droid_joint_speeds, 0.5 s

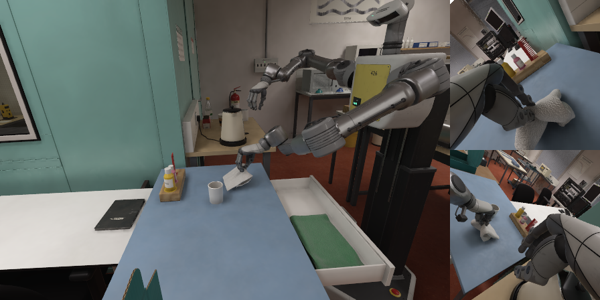R joints 57 99 -63 137 70 -34 32, 541 -309 1131, 11 8 -99, 81 57 14, 24, tips 15 30 134, 25 70 135, 6 71 135, -11 71 132. L joints 65 25 -95 96 7 -78 110, 662 -35 893, 30 0 -95, -95 -1 -30, 0, tips 16 -38 134, 26 -55 136, 2 -53 137, -11 -49 131. Torso joints 801. Base. Camera 764 966 1381, -2 -93 -36, -100 4 -4

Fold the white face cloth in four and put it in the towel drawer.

[0.00, 0.00, 0.00, 0.00, 0.01, 0.00, 0.00, 0.77, 0.000, 0.000, 0.000, 0.000, 0.000, 0.000, 0.000, 0.000, 0.000, 0.000, 0.000, 0.000, -0.22, -0.01, -0.21, 0.18, -0.49, -0.31, 0.22, 1.00, 0.000, 0.000, 0.000, 0.000, 0.000, 0.000, 0.000, 0.000, 0.000, 0.000, 0.000, 0.000, -0.001, 0.000, 0.000, 0.000]
